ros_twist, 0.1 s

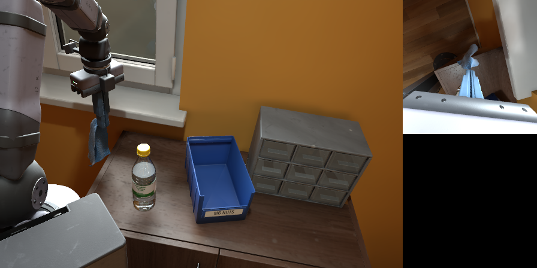R 369 -261 188, 1 0 -100, 28 -96 0, 2. Camera -328 -14 738, 59 -52 -62, -59 -80 10

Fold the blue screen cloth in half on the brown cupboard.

twist: {linear: {x: -0.070, y: -0.063, z: -0.086}, angular: {x: -0.01, y: -0.02, z: -0.04}}
gripper: {position: 0.000}
